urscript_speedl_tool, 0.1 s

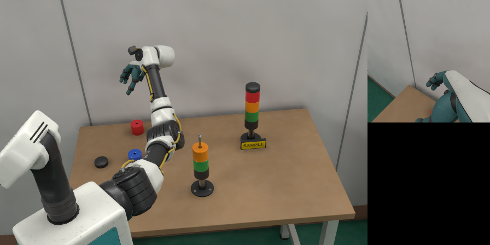R -274 926 1432, -55 81 -19, -31 0 95, 70, tips 15 4 124, 24 89 125, 6 89 126, -10 40 66, -21 39 59. Base. Camera 2021, -4 61 79, 100 6 0

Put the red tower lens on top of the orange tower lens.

speedl(in_tool([-0.117, 0.064, 0.115, -0.40, -0.01, 0.61]), a=5)
rq_move(68)
set_thumb([0.000, 0.000, 0.000])
set_index([0.000, 0.000, 0.000])
set_middle([0.000, 0.000, 0.000])
set_ring([0.000, 0.000, 0.000])
set_little([0.000, 0.000, 0.000])
set_base([0.000, 0.000, 0.00])
